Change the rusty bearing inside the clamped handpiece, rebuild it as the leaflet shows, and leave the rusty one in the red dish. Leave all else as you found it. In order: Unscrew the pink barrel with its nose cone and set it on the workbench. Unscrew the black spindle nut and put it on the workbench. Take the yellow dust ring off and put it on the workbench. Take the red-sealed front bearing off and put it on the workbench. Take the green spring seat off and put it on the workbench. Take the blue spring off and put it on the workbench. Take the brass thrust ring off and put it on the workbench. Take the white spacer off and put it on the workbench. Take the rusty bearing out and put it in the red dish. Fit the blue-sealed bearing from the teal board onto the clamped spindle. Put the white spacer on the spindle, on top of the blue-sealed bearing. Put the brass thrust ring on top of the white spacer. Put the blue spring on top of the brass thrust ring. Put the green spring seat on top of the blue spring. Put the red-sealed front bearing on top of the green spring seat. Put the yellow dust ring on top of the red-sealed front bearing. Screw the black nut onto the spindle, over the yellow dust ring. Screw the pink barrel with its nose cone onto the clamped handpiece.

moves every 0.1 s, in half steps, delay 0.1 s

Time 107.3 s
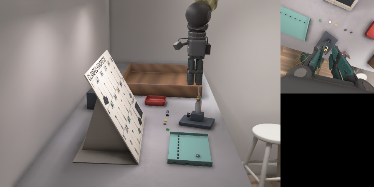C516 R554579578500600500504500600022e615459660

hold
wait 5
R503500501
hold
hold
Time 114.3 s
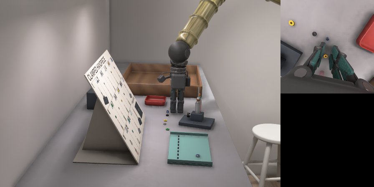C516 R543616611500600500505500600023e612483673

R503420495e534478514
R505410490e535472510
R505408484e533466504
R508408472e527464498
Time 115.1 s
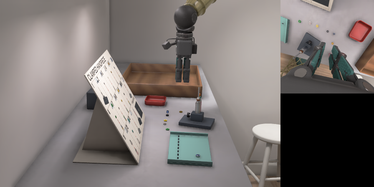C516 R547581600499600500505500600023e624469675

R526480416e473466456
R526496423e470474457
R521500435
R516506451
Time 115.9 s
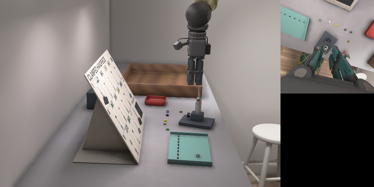C516 R554579578500600501505499600023e615458660

hold
hold
hold
R500518500
R500538500e482516495
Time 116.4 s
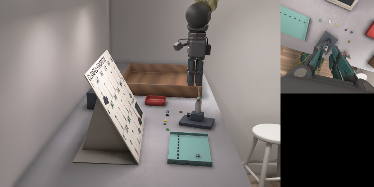C516 R554580578500600500505500600023e615459660

R499550498e475522495
R499550498
R502538499
R502524499
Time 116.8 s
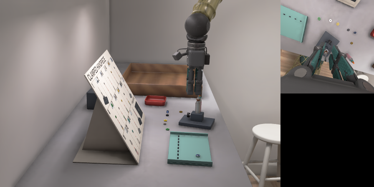C516 R554589578500600500505500600023e610462658

R502514499
hold
R500502500
R500500500500500500487
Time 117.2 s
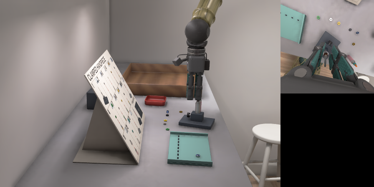C516 R554593578500600500505500600023e608463657

hold
hold
hold
R501500497500500500497
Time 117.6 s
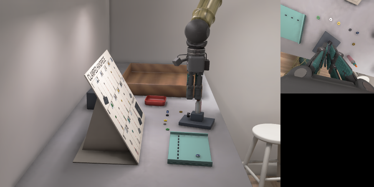C516 R554593578500600500505500600010e608463657

hold
hold
hold
R500488500500500500497
R500476500
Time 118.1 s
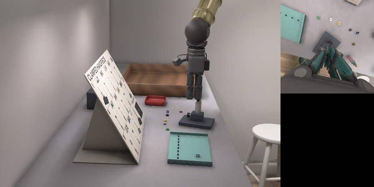C516 R554593578500600500505500600008e608463657

R502464499e519492513
R502454499e524490516
R502450499e525486513
R499452496e518484505
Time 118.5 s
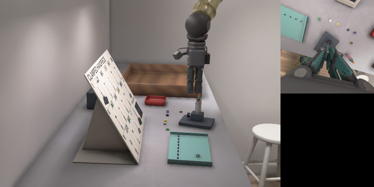C516 R554586578500600500505500600007e612461659

R486462477e497484484
R469474455e473486460
R453492437e452490440
R448510428
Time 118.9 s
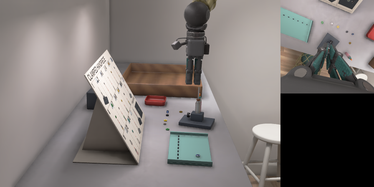C516 R551578573500600500505500600007e612458656

R457540438
R469570455e438526444
R479588473e443538459
R487596485e449542466
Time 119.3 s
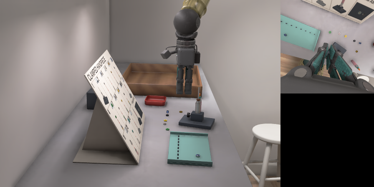C516 R542586560501600501505499600007e598460641

R493596490e455542470
R498590494e460542473
R499576498e468534479
R500562500e476530483
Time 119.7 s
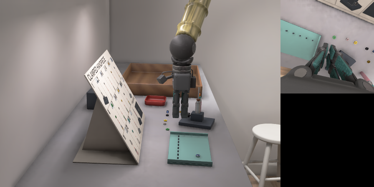C516 R540607557501600501505499600007e587469633

R500544500
R501530502
R500516500
R502508499
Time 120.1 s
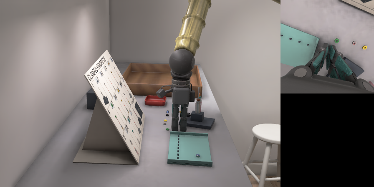C516 R539617557501600500505500600007e583474630

hold
R500502500
hold
hold
R500502500500500500515
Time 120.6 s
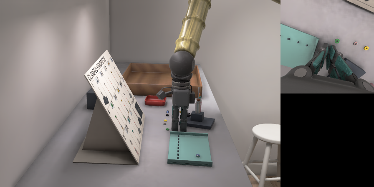C516 R539618557500600500505500600007e583474629

hold
hold
hold
R501488497
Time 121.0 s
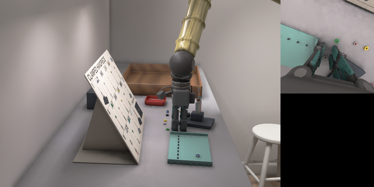C516 R539618558500600500505500600022e583474629

R502464499e514482512
R502436499e526470523
R503414501e536460528
R504404505e544458532
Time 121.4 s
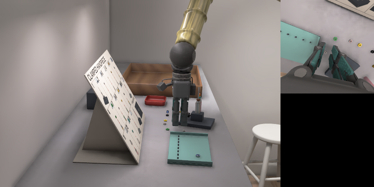C516 R540608558500600500504500600023e586471632

R506400506e547460535
R512400513e552460538
R518404524e556462543
R529422539e559472553
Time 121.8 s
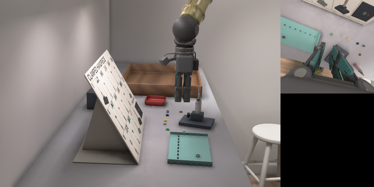C516 R541587560500600500505500600023e596461640

R543452556e562484564
R545478563e559498565
R542494558e550504560
R533504544e535508544
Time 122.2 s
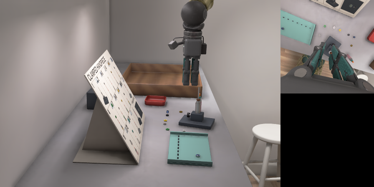C516 R550577572500600499505501600023e610458653

R524508528
R513508515
R504508507
hold
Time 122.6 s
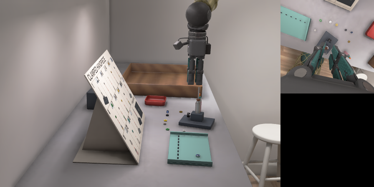C516 R554579577500600500504500600023e615459660

hold
R501500497
hold
hold
R500520500
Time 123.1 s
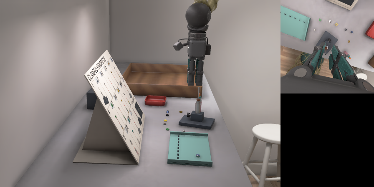C516 R554580578500600500505500600023e615459660

R500542500
R499554498e474518489
R499554498e472520492
R500544500e479516492
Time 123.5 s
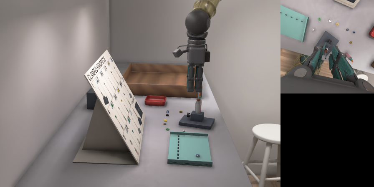C516 R554587578500600500505500600023e611461658

R502530499e486510494
R502516499
R502506499
hold
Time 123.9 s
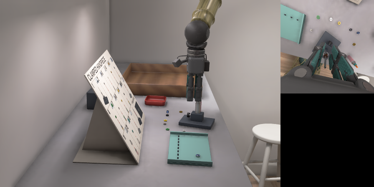C516 R554595578500600500505500600023e608464657

hold
R499500498500500500490
hold
hold
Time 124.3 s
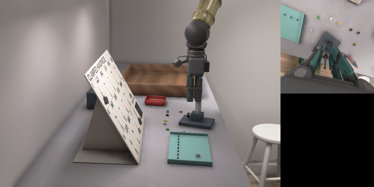C516 R554595578500600500505500600022e607464657

R500498500
R500498500500500500496
hold
R502500499500500500497
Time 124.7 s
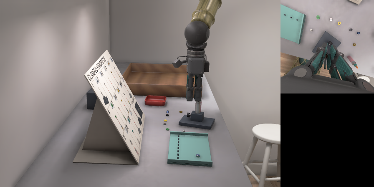C516 R554595578500600500505500600012e607464657

R502500499500500500497
R500498500500500500497
R500498500500500500497
R501500497500500500497
R501500497500500500497
R500500500500500500497
R500500500500500500497
R500498500501500502497
R502498499501500502497
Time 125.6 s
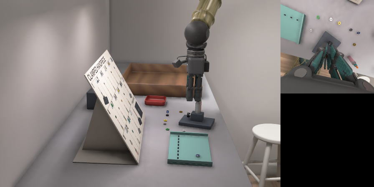C516 R554595578500600500505500600011e608464657

R502500499500500500497
R499498498500500500497
R500488500502500499497
R502476499500500500497
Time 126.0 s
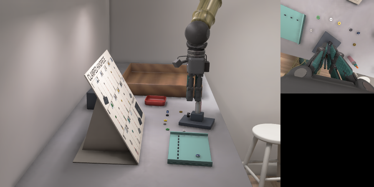C516 R554595578500600500505500600011e608464657

R501460497500500500497e519492513
R502450499500500500497
R502446499
R499448503
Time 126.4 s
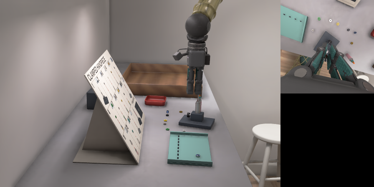C516 R554587578500600500505500600011e612461659

R488458523e526500523
R476472550e529516537
R465488574499500498500e528526543
R456496587e527530544
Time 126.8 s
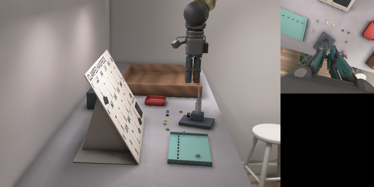C516 R553578581500600500505500600011e618461664

R455500590e524532543
R456500592e522530537
R454500594e521528533
R454500592e517528528
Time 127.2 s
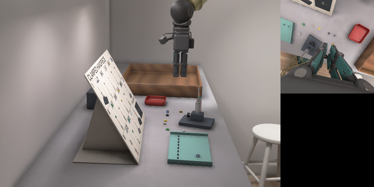C516 R542577603501600499504501600011e624468674

R456504592e514528525
R455510590e509528520
R456522587e501530516
R459536582e493532513
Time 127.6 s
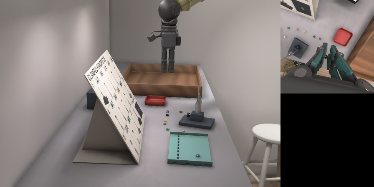C516 R532579623500600499505501600011e627475680

R464556570e486534509
R471572555e478534503
R482576535e477530499
R491570518e478526497
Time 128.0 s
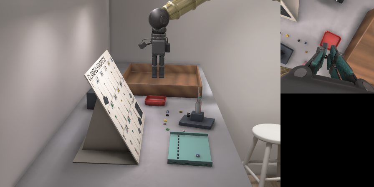C516 R524590639501600500504500600011e624483682

R497556505e482518495
R500540500e486512496
R499522498e491508497
R499510498500500500497
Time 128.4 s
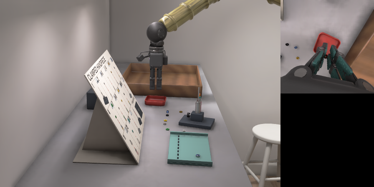C516 R523603642500600500505500600011e620487681

R499502498500500500497
hold
hold
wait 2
R503514497
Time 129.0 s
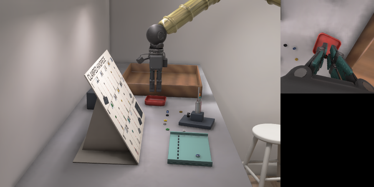C516 R523605642500600500505500600011e619488681

R505532496
R504542499
R504542499
R501532497e492516501
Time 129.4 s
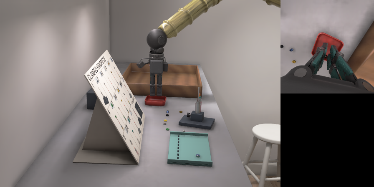C516 R523611641501600500504500600011e617489680

R501520497
R502512499501500502497
R502508499
R502502499500500500500
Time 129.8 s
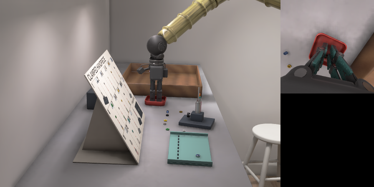C516 R523616641500600500505500600011e615491680

hold
R499498498
hold
hold
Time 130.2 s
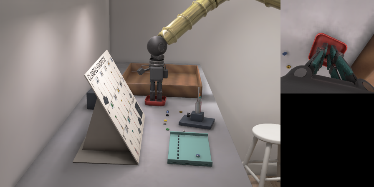C516 R523617641500600500504500600011e615492680

hold
R502498499500500500511
hold
hold
hold
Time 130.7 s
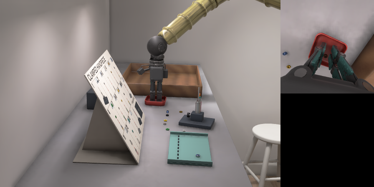C516 R523617641500600500504500600023e615491680

R499486498
R499460498
R503432495e524478509
R503412489e531472511
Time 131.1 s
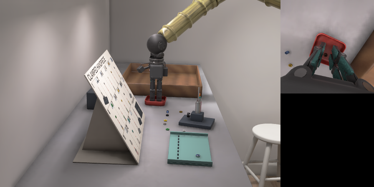C516 R523613641500600500504500600023e617490680

R504404480e527466504
R504404467e522462497
R506410452e513460489
R509420436499502498500e502456480
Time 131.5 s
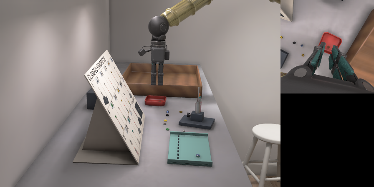C516 R524593637500600500505500600023e623483681

R513436420499504498500e493456473
R513454408500508500500e483458466
R513474403502510499500e474460458
R514488399500510500500e466464452
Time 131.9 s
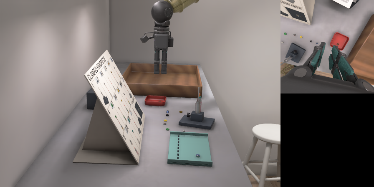C516 R526579621500600500508500600023e622473676

R516496398499510498500e465468450
R516496398500510500500e464468446
R515500396498512501500e463470444
R514500397498512501500e462470441
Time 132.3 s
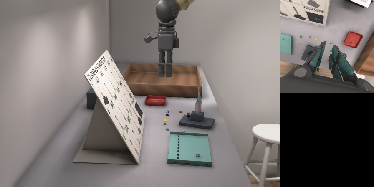C516 R530577599500600501516499599023e614465664

R514500399498512501500e464472438
R516500398498512501500e465474436
R516498398498514501500e464474432
R516498398498514501500e465476429
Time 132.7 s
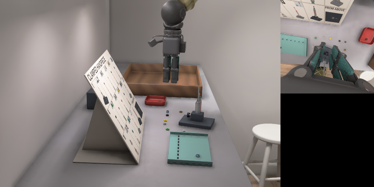C516 R533578577500600501525499597023e606459650

R516500398500512500500e466478427
R516500398498512501500
R516500398497512499500
R514498399498512501500e473484421
